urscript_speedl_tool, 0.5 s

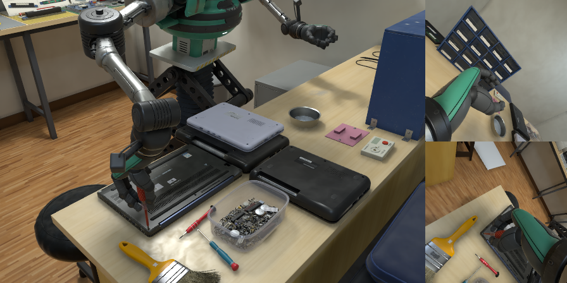R -148 497 595, 25 97 -1, -87 23 43, 10, tips 16 32 124, 24 58 125, 6 56 125, -10 44 56, -22 42 51. L 365 377 1313, -19 2 -98, -98 3 20, 42, tips 15 -18 124, 23 -75 126, 6 -75 125, -10 -40 66, -21 -39 60. Base. Camera 584, -1 51 86, 100 2 0

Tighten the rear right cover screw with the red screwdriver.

speedl(in_tool([-0.003, 0.002, 0.000, 0.00, -0.01, 0.02]), a=5) # right
rq_move(253) # right
set_thumb([0.000, 0.000, 0.000]) # right
set_index([0.000, 0.000, 0.000]) # right
set_middle([0.000, 0.000, 0.000]) # right
set_ring([0.000, 0.000, 0.000]) # right
set_little([0.000, 0.000, 0.000]) # right
speedl(in_tool([0.000, 0.000, 0.000, 0.00, 0.00, 0.00]), a=5) # left
rq_move(143) # left
set_thumb([0.000, 0.000, 0.000]) # left
set_index([0.000, 0.000, 0.000]) # left
set_middle([0.000, 0.000, 0.000]) # left
set_ring([0.000, 0.000, 0.000]) # left
set_little([0.000, 0.000, 0.000]) # left
set_base([0.000, 0.000, 0.000])
